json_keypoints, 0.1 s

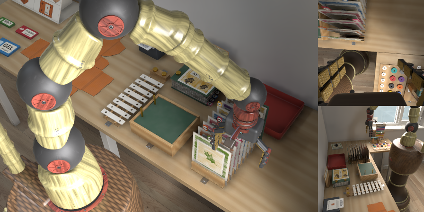R 389 -321 1061, 3 5 -100, 9 -99 -4, 129. Base. Camera -252 -620 2075, 49 45 -75, 61 -79 -8
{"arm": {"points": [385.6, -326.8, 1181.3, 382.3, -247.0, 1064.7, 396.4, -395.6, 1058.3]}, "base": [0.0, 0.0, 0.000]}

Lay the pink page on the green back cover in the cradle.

{"arm": {"points": [392.8, -336.1, 1177.3, 389.2, -269.2, 1063.7, 413.0, -375.5, 1053.1]}, "base": [0.0, -0.1, 0.000]}
